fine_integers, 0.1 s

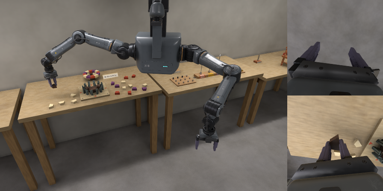R 73 -876 992, 0 0 -100, -77 64 0, 29. L 533 339 880, 0 0 -100, 0 100 0, 94. Base. Camera 1459 113 1782, -85 -13 -51, -14 99 -2
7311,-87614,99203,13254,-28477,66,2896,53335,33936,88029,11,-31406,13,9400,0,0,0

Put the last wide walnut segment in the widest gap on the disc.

4805,-83915,98903,15220,-27505,-67,2087,53364,33924,88025,9,-31408,4,9400,-3,1,-1
